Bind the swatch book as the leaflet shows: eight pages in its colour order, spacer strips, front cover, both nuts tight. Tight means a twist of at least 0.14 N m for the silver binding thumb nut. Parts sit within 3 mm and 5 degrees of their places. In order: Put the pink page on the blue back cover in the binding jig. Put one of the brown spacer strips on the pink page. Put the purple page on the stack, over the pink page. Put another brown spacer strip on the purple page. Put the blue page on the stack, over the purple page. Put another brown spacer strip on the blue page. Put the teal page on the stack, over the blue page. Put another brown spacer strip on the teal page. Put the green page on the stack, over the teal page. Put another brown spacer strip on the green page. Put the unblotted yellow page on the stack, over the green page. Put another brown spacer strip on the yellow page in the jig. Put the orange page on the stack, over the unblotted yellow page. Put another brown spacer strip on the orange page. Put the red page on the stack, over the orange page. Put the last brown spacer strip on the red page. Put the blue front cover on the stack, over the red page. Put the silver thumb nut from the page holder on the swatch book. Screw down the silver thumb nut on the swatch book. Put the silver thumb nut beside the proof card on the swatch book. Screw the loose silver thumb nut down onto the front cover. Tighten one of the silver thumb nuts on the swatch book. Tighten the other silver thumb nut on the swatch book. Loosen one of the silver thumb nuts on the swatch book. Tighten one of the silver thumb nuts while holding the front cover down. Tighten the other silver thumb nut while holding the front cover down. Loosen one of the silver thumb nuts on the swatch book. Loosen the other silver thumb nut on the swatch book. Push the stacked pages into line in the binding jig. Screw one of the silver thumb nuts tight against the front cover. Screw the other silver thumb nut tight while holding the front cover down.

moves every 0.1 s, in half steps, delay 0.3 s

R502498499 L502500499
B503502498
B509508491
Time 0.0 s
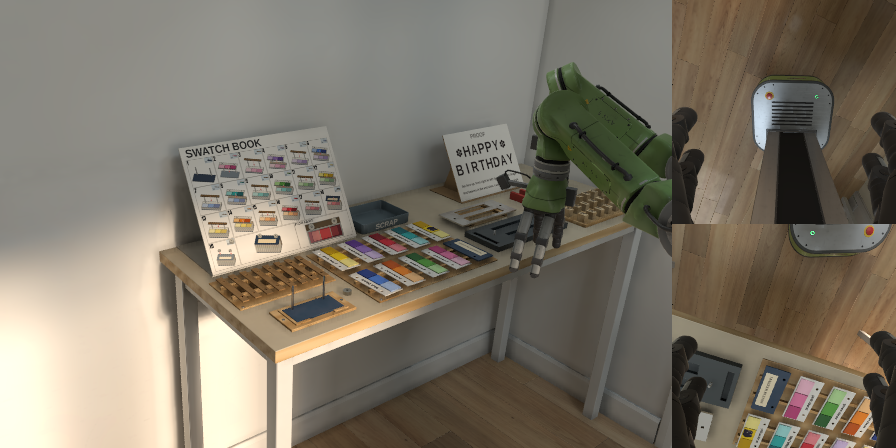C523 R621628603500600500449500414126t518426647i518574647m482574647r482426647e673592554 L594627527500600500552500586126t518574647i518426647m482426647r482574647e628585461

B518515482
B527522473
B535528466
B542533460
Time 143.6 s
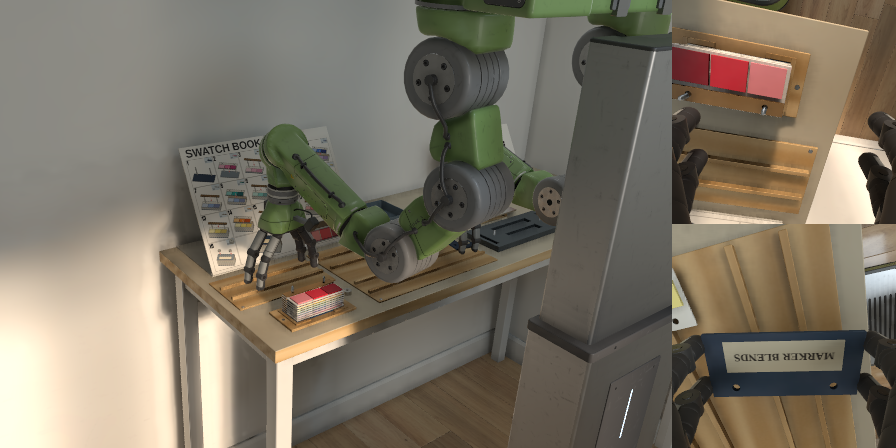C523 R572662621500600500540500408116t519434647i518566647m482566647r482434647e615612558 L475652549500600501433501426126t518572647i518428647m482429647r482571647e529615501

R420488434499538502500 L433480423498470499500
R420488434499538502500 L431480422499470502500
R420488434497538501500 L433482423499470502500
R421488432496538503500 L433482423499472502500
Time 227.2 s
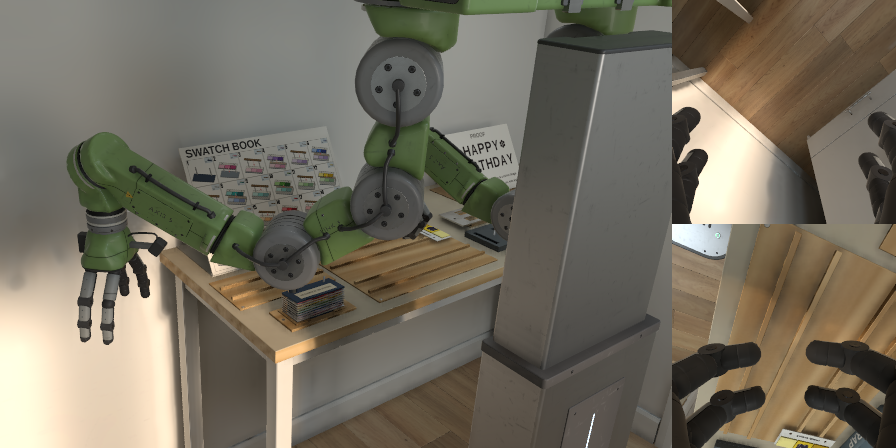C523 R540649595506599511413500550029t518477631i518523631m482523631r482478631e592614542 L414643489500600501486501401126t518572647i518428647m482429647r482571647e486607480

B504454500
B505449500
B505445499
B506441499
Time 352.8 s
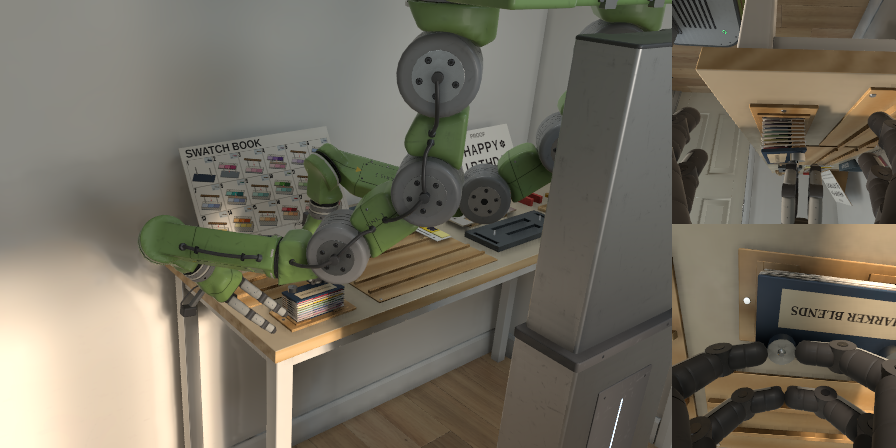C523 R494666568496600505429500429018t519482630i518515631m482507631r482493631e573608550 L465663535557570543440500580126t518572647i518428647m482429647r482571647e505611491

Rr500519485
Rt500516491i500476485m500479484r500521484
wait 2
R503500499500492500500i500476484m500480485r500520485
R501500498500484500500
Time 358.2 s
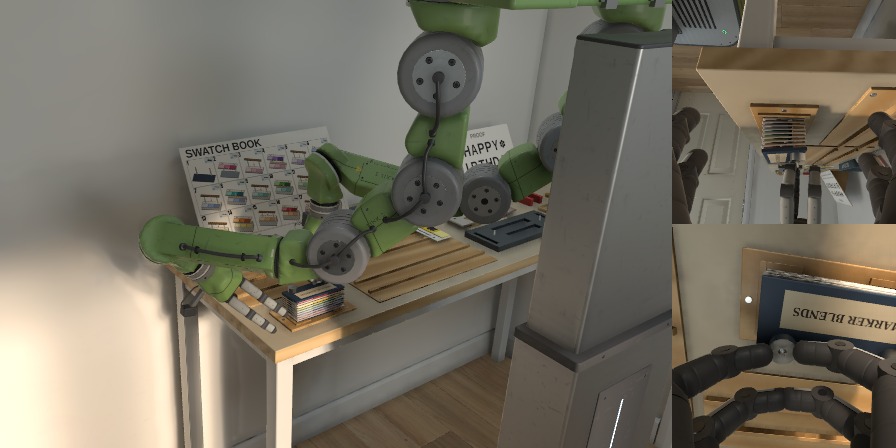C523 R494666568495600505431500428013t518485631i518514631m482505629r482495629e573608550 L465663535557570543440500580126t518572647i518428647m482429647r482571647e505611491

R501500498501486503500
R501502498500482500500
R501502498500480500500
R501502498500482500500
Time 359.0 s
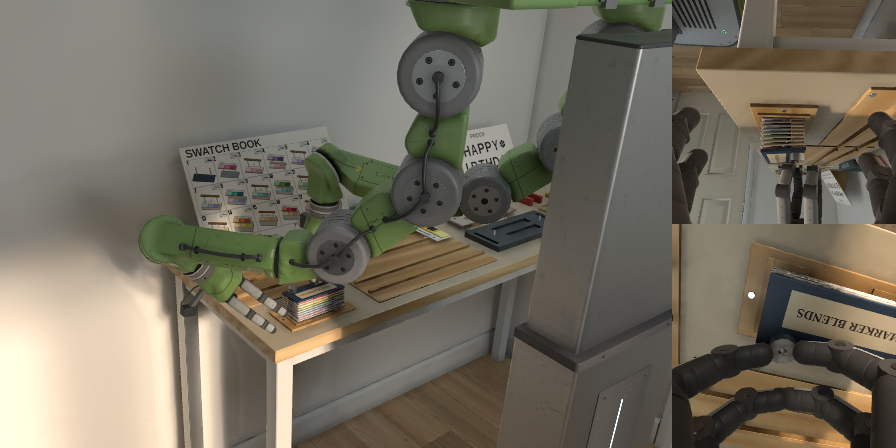C523 R494666568495600504442500418012t518485630i518514631m482505629r482495629e573608550 L465663535557570543440500580126t518572647i518428647m482429647r482571647e505611491

hold
hold
Rt500512493i500481489m500484490r500516490
Rt500504498i500493497m500494497r500506497
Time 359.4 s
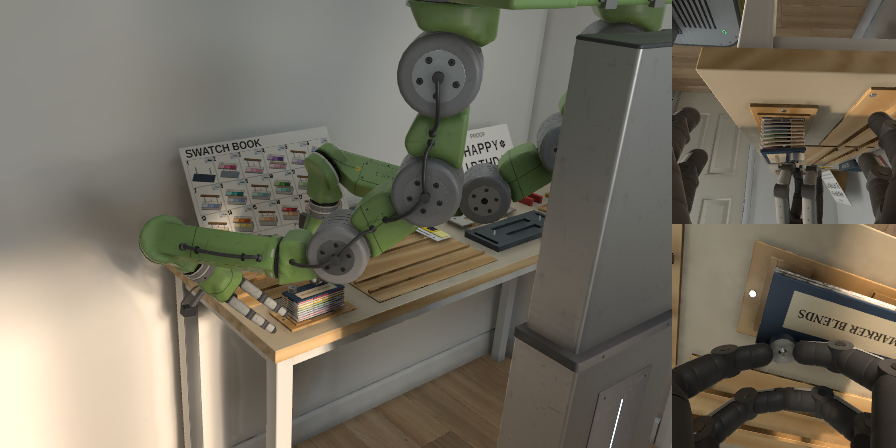C523 R494666568495600504445500417012t518485630i518514631m482505629r482495629e573608550 L465663535557570543440500580126t518572647i518428647m482429647r482571647e505611491

Rt500499500i500500501m500500501r500500501
Ri500501500m500501500r500499500
Rt500498500i500502500m500501499r500498499
Rt500498500i500502500m500502499r500498499
R502500501t500494500i500506499m500507499r500493499
Rt500493500i500508499m500512500r500489500
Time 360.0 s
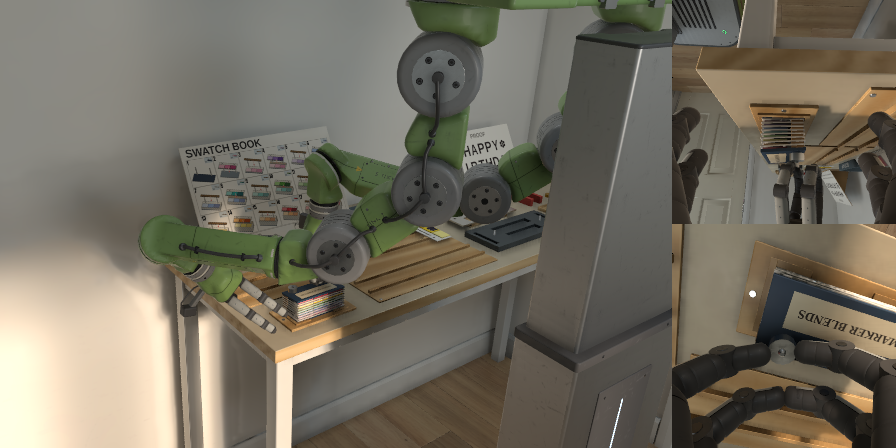C523 R494666568495600504445500416015t518484631i518515632m482507631r482493630e573608550 L465663535557570543440500580126t518572647i518428647m482429647r482571647e505611491

Rt500496500i500505499m500511501r500490501
R503498499t501501500i500501500
Ri500498500r500497501
hold
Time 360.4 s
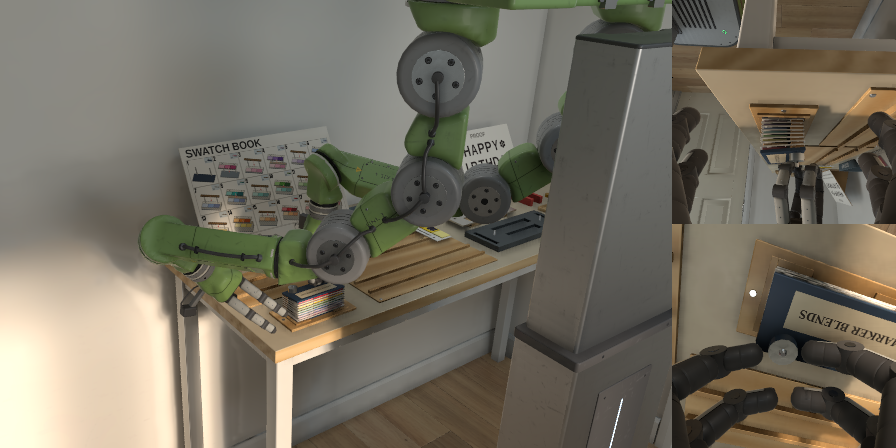C523 R494666568495600504445500416028t518478631i518521631m482514630r482485629e573608550 L465663535557570543440500580126t518572647i518428647m482429647r482571647e505611491

Rt500501500
Ri500499500
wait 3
Rt500503500i500497500m500497500r500503500
Rt500505500i500495500m500495500r500505500
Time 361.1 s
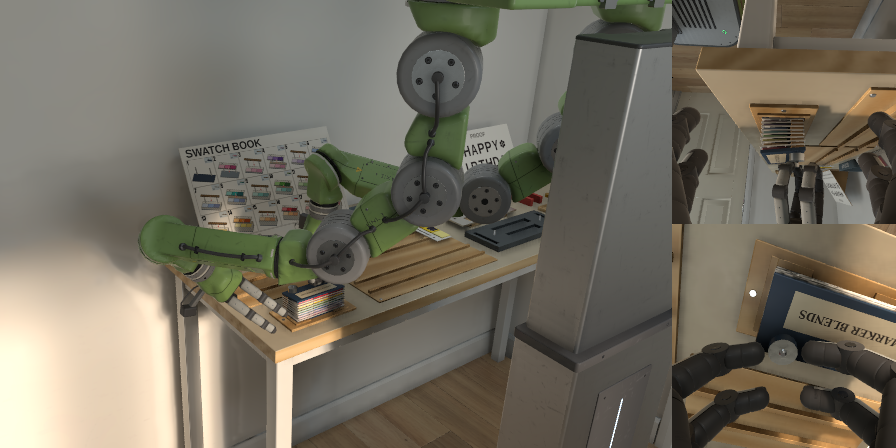C523 R494666568494600504445500416024t519480631i518520631m482519631r482481630e573608550 L465663535557570543440500580126t518572647i518428647m482429647r482571647e505611491

Rt500505500i500495500
Rt500504500i500495500m500495500r500505500
Rt500498500i500499500m500495500r500505500
Rm500495500r500505500
Ri500500499m500495500r500505500
Rm500495500r500505500
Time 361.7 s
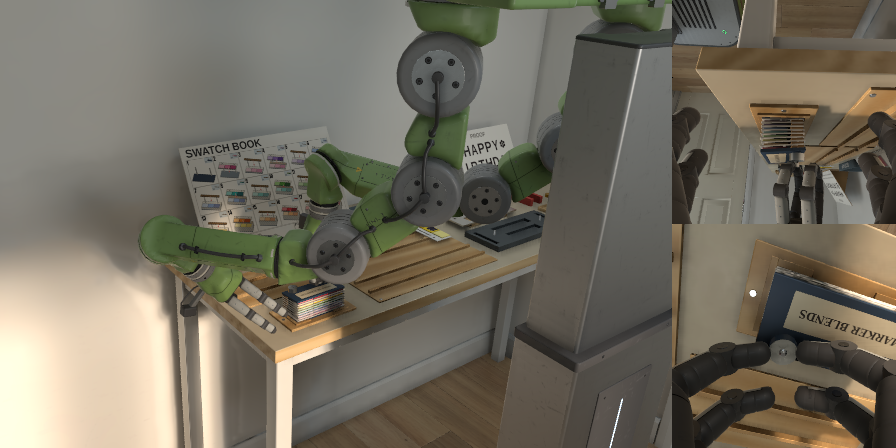C523 R494666568494600504445500416016t519484631i518516631m482514631r482486630e573608550 L465663535557570543440500580126t518572647i518428647m482429647r482571647e505611491

Rm500495500r500505500
Rt500502500i500499500m500499500r500501500
Rt500508497i500491496m500493495r500507495
Rt500513493i500482490m500485489r500515489
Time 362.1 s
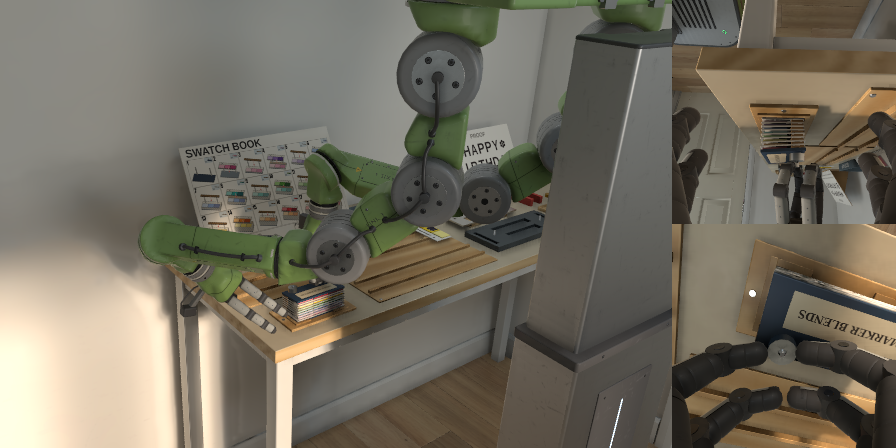C523 R494666568494600504445500416018t519482631i518516631m482509631r482491631e573608550 L465663535557570543440500580126t518572647i518428647m482429647r482571647e505611491

Rt500516490i500477485m500480484r500520484
Rr500519486
Rt500516491i500477485m500479485r500521485
Rm500480486r500520486
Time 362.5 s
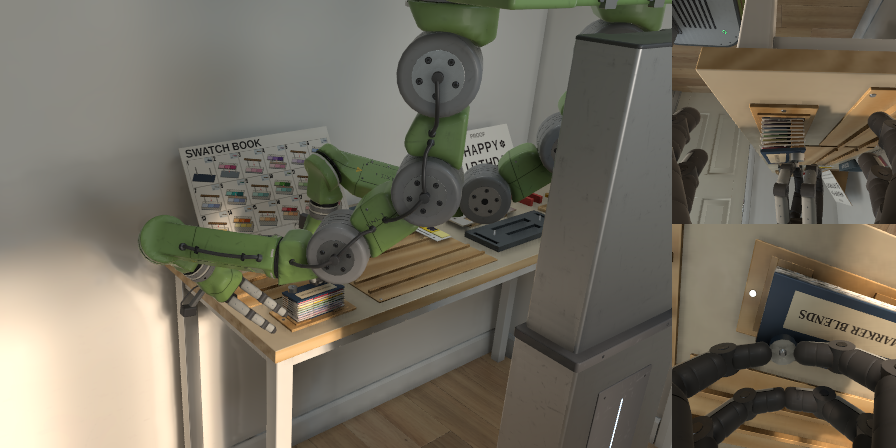C523 R494666568494600504445500416013t519485630i518514630m482505629r482495628e573608550 L465663535557570543440500580126t518572647i518428647m482429647r482571647e505611491

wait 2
R501498498500488500500
R500498496500476500500
R499500493500464500500
R500500491500456500500
R500500491500450500500
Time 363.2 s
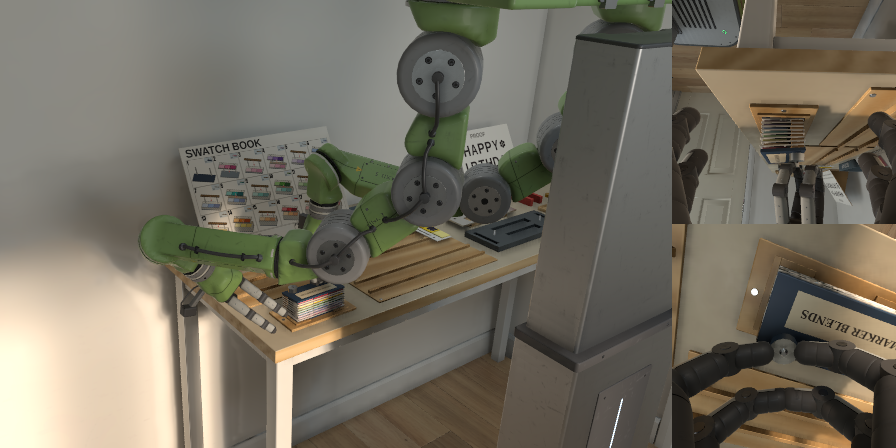C523 R494666568494600504451501413013t519486630i518515631m482505629r482495629e573608550 L465663535557570543440500580126t518572647i518428647m482429647r482571647e505611491

R500500491500446500500
R503500490500444500500
R503500490499444502500
R503500490499444502500
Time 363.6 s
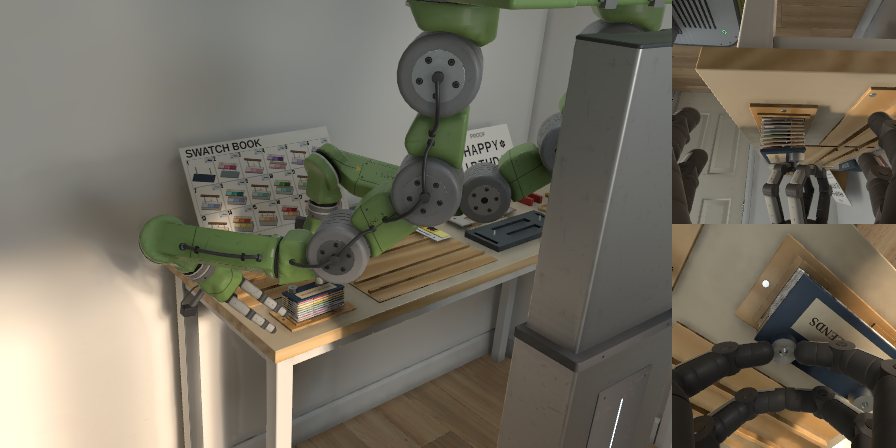C523 R493666566494600502482501402013t519486630i518515631m482505629r482495629e573607550 L465663535557570543440500580126t518572647i518428647m482429647r482571647e505611491

R505500491500448500500
R505500494500468500500
R504500497
hold
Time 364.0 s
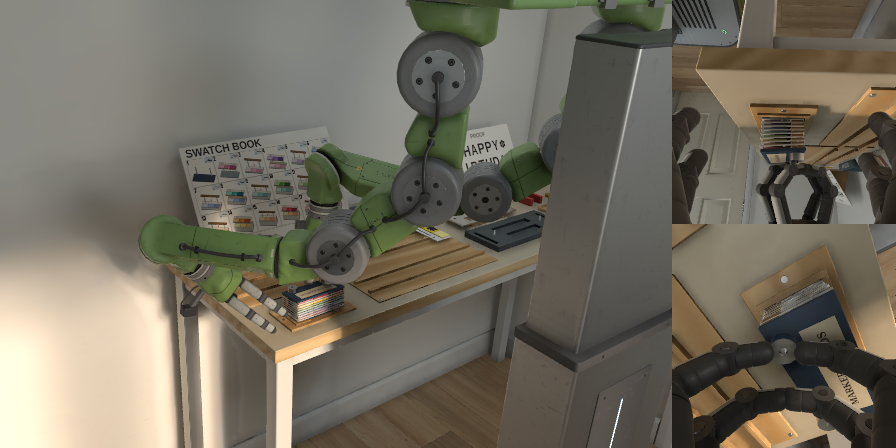C523 R493666564493600499523500403013t519486630i518515631m482505629r482495629e573607550 L465663535557570543440500580126t518572647i518428647m482429647r482571647e505611491

R503500499500500500500
R503500499500498500500t499514492i500477485m500481487r500518487
R504500497500486500500t499512493i501479487m500483489r500516489
R505500496500472500500t500511494i501481489m500485491r500514491
R506500492500454500500t500510494i501483490m500486491r500513492
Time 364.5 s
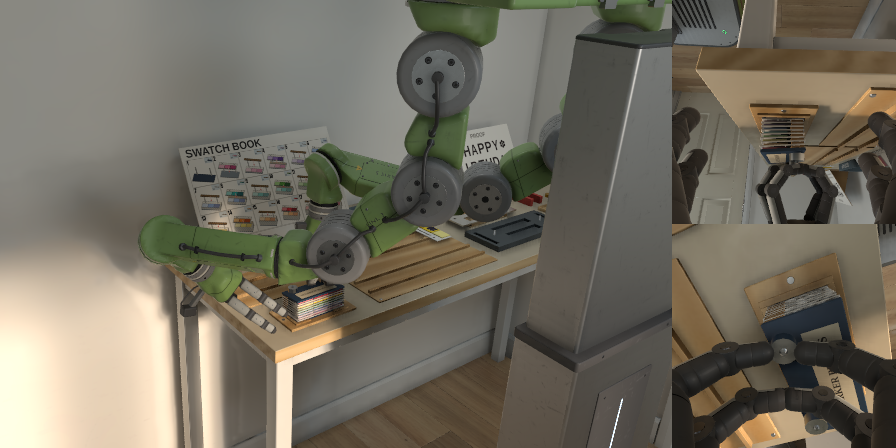C523 R493666564493600498532500405013t519486630i518515631m482505629r482495629e573607550 L465663535557570543440500580126t518572647i518428647m482429647r482571647e505611491

R507500490500440500500t500509495m500487492
R512500490500424500500i501484491m500488492r500512493
R514498491500408500500m500488493
R515500492500402500500i501485491r500511493
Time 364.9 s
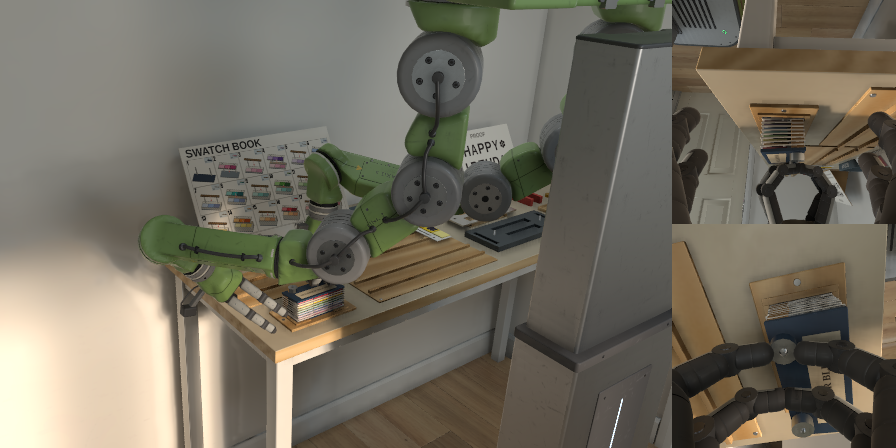C523 R494666563494600497551500414013t519486631i518515631m482505629r482495629e573606550 L465663535557570543440500580126t518572647i518428647m482429647r482571647e505611491

R516500495500402500500t500508496i500485492m500489493
R517498498500404500500
R516498499500404500500i500486492
R517500502498402499500r500511494
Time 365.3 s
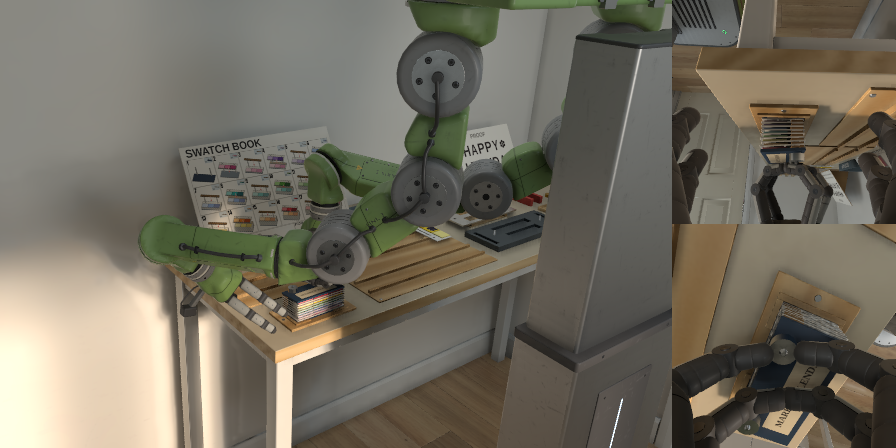C523 R496666561498600494592500462013t518486630i518515631m482505630r482495629e573605549 L465663535557570543440500580126t518572647i518428647m482429647r482571647e505611491

R515500506498402499500
R514500507500402500500
R513500509500402500500
R511500513500402500500
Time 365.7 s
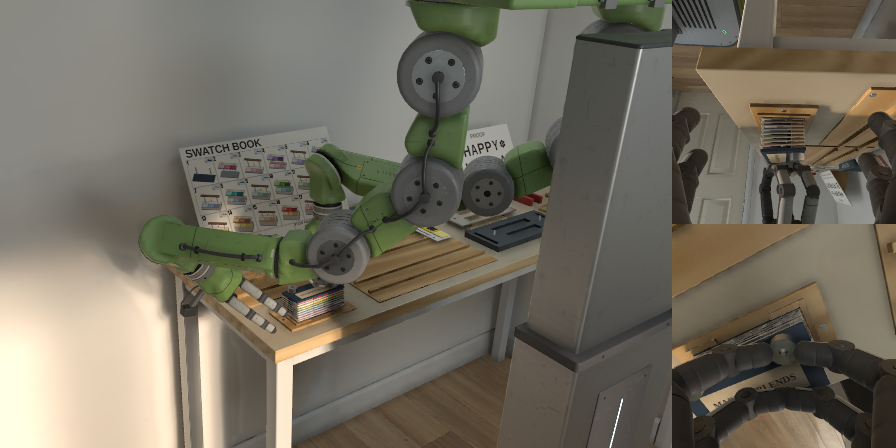C523 R499666561503600494594500533013t518486631i518515631m482505630r482495629e573603549 L465663535557570543440500580126t518572647i518428647m482429647r482571647e505611491

R509500514500406500500
R505498512500418500500
R504498509500430500500
R503500508500448500500
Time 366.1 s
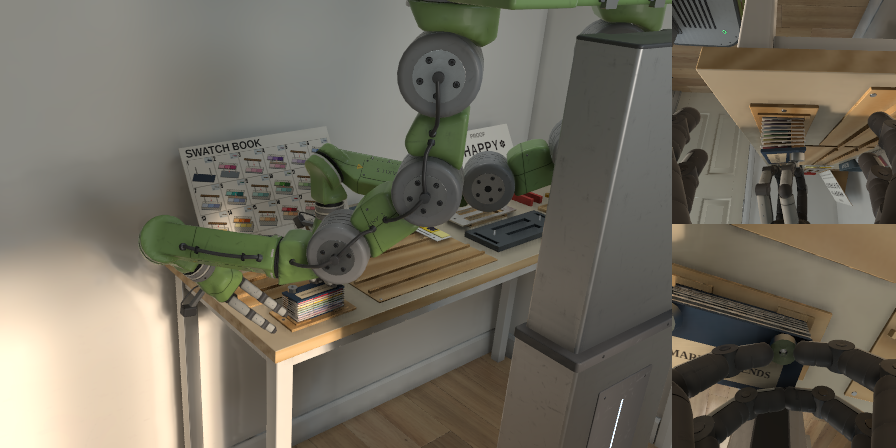C523 R502666563506600497547500588013t518486631i518514631m482505630r482495629e574601550 L465663535557570543440500580126t518572647i518428647m482429647r482571647e504611491

R502500505500464500500
R501500503500480500500
Re498486499
R503500499
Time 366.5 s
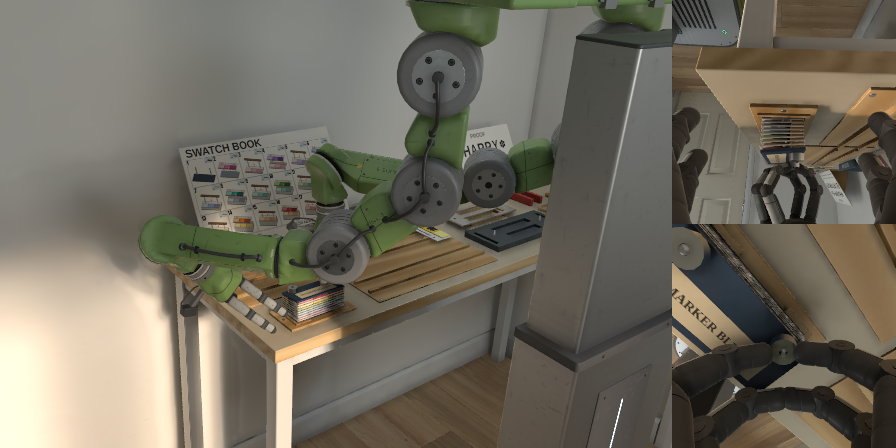C523 R502666565507600500497500600013t518486631i518514631m482505630r482495629e574599550 L465663535557570543440500580126t518572647i518428647m482429647r482571647e504611491

hold
Rt500506497i500489494m500492495r500508495
Rt500502499i500496498m500497498r500503498
Rt500499500i500501500m500501500r500499500
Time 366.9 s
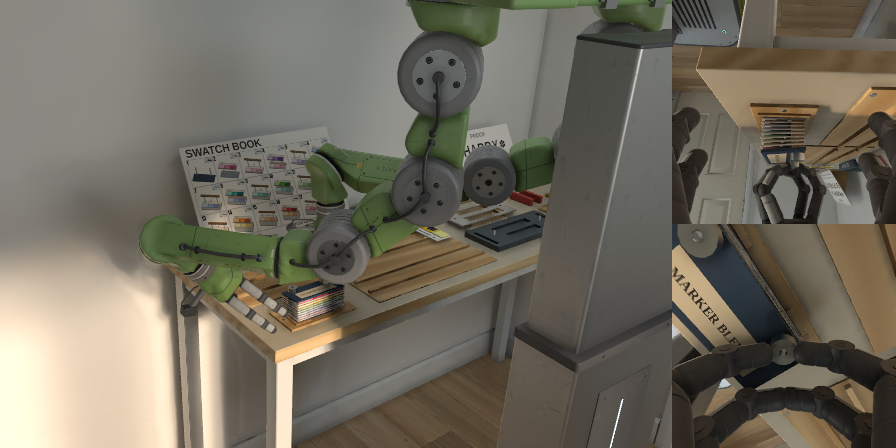C523 R502666566507600501488500599013t518486631i518514631m482505630r482495629e574598550 L465663535557570543440500580126t518572647i518428647m482429647r482571647e505611491

Rt500499500
Rt500498500i500502500m500501500r500499500
Rt500498500i500502500m500502500r500498500
Rt500494500i500505500m500507500r500493500
Rt500494500i500507500m500511500r500488500
Rt500497500i500504500
Rt500501500i500501500m500507501
Ri500498500r500497501
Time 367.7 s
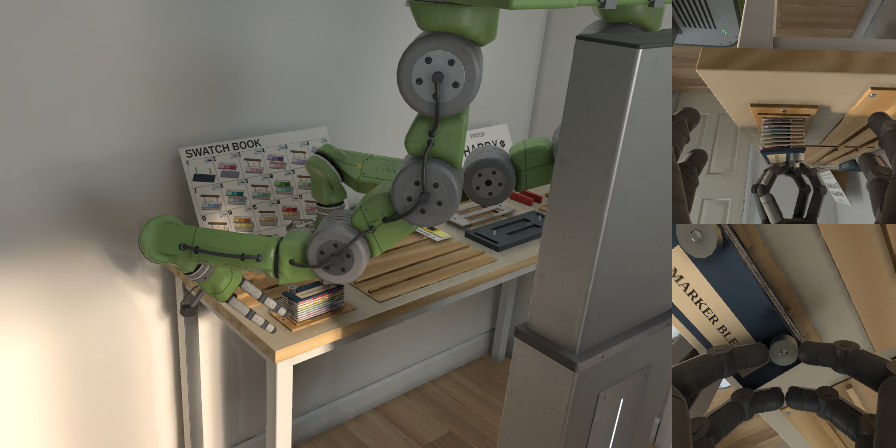C523 R502666566507600501488500599020t518482631i518518631m482509630r482491630e574599550 L465663535557570543440500580126t518572647i518428647m482429647r482571647e505611491

Rm500502500
Ri500498500
hold
hold
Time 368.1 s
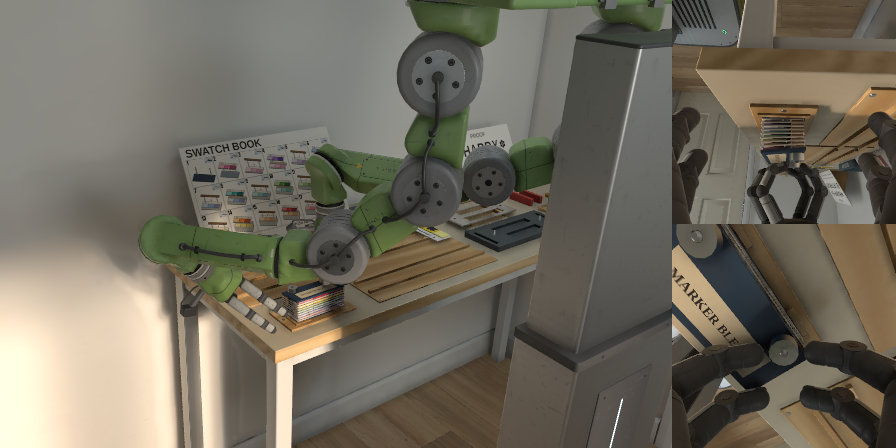C523 R502666566507600501488500599025t518480631i518521631m482519631r482481631e574598550 L465663535557570543440500580126t518572647i518428647m482429647r482571647e505611491

R504490497500514500500t501501500i500499500m500499500r500501500
R503482495500532500500
R502482492500550500500
R499488488500564500500
R493494483500582500500
R486498479500598500500
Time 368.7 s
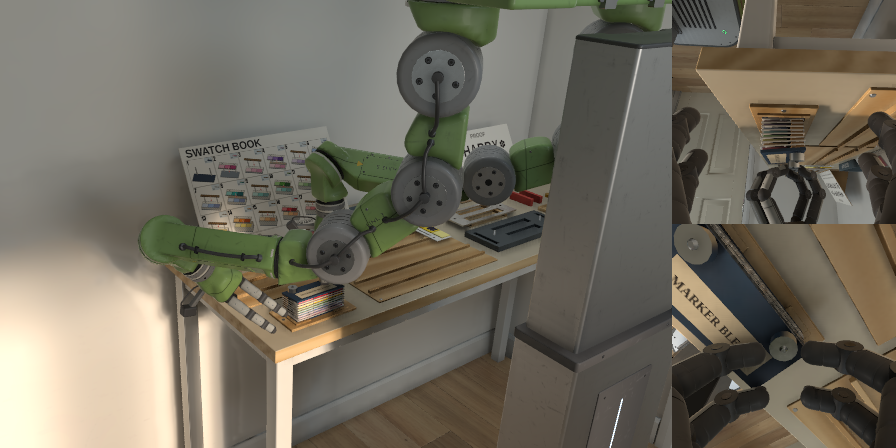C523 R502664565507600500499500600023t519481631i518519631m482519630r482481631e574598550 L465663535557570543440500580126t518572647i518428647m482429647r482571647e505611491

R480498478502604501500
R475498478502604501500
R471500478499604502500
R468498479499606502500
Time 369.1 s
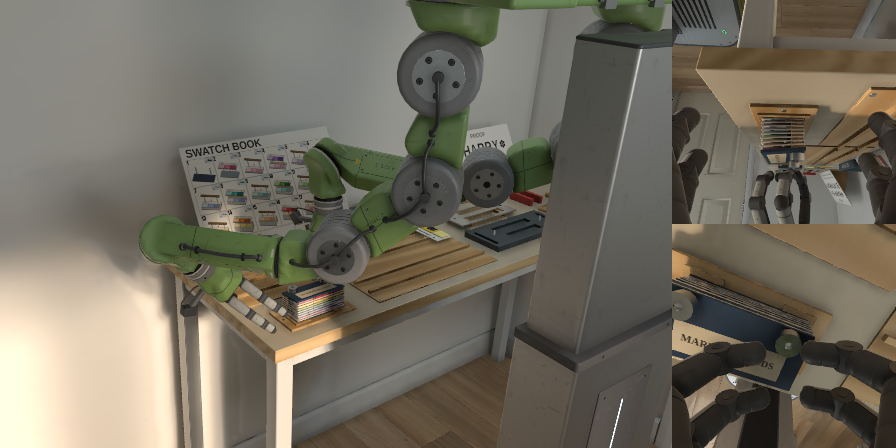C523 R500663562506600496556500583022t519481631i518519631m482519630r482481631e572600549 L465663535557570543440500580126t518572647i518428647m482429647r482571647e505611491

R466498480500606500500
R464498483500604500500
R464498486501604503500
R465498489501606503500
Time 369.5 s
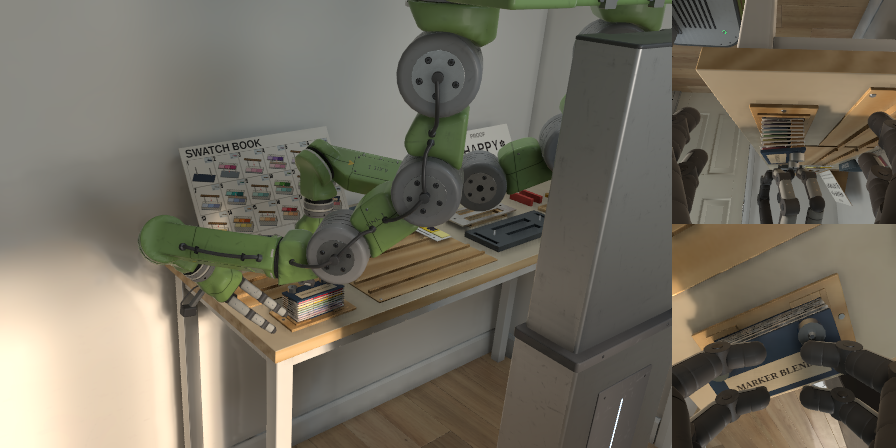C523 R494663557502600493598500518022t519481631i518519631m482519630r482481631e569601549 L465663535557570543440500580126t518572647i518428647m482429647r482571647e505611491

R468498492499606502500
R471498496499604502500
R476498499500606500500
R481498501500606500500
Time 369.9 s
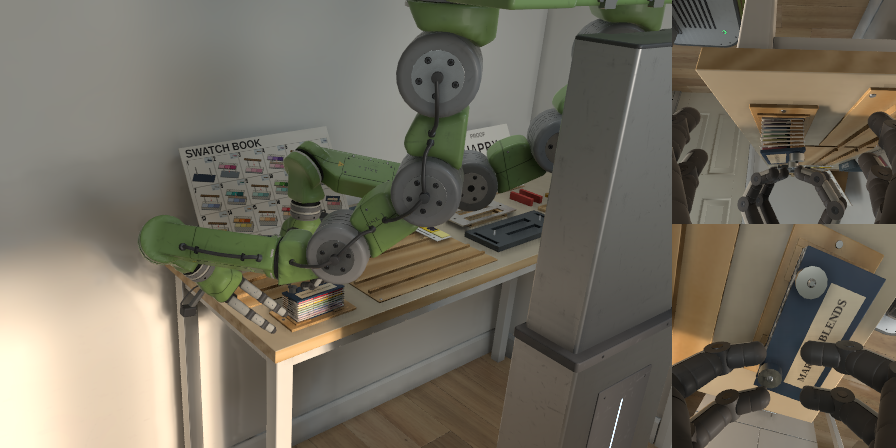C523 R485663554496600495582500442022t519481631i518519631m482519630r482481631e564601547 L465663535557570543440500580126t518572647i518428647m482429647r482571647e505611491

R488498505502604501500
R495498509502604501500
R501498512501606503500
R508498511499604502500
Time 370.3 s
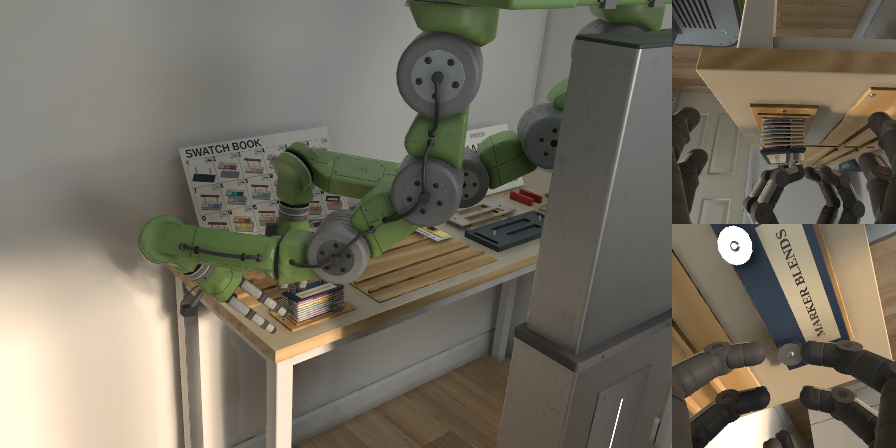C523 R479663554494600499516500401022t519481631i518519631m482519630r482481631e560599547 L465663535557570543440500580126t518572647i518428647m482429647r482571647e505611491

R511498510500590500500
R510500507500574500500
R509506505500556500500
R509512505500540500500
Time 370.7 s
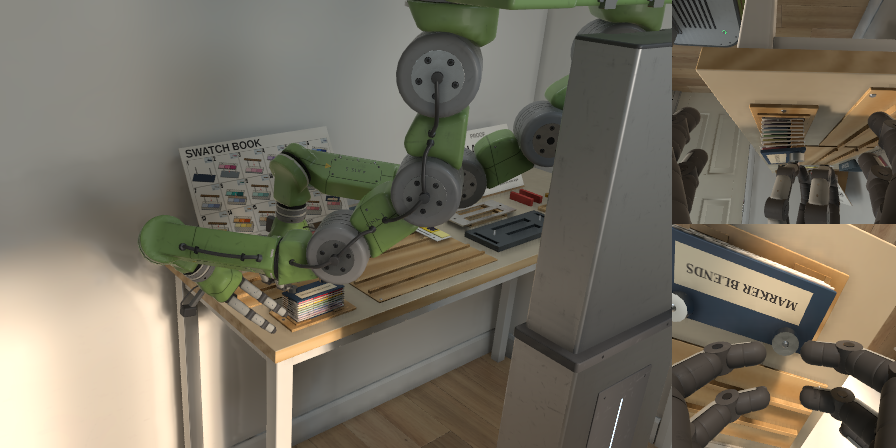C523 R478663556494600504441500419022t519481631i518519631m482519630r482481631e559599546 L465663535557570543440500580126t518572647i518428647m482429647r482571647e505611491

R505510503500520500500
R504502500
hold
hold
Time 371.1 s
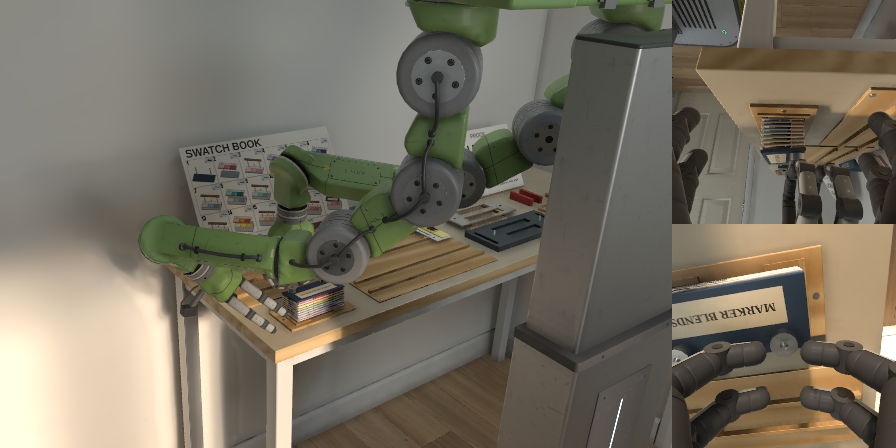C523 R480664557497600506412500452022t519481631i518519631m482519630r482481631e559599546 L465663535557570543440500580126t518572647i518428647m482429647r482571647e505611491

R503500499
R503502499
R504504497
hold
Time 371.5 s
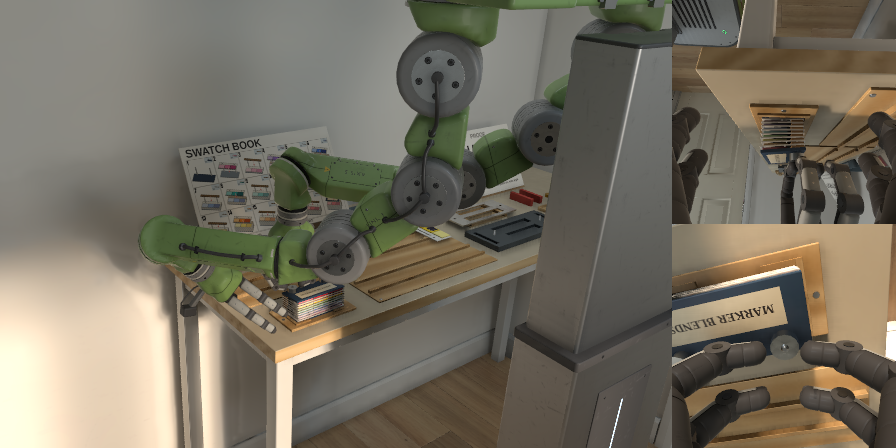C523 R480665558497600506411500454022t519481631i518519631m482519630r482481631e559599546 L465663535557570543440500580126t518572647i518428647m482429647r482571647e505611491

hold
R503500499
hold
hold
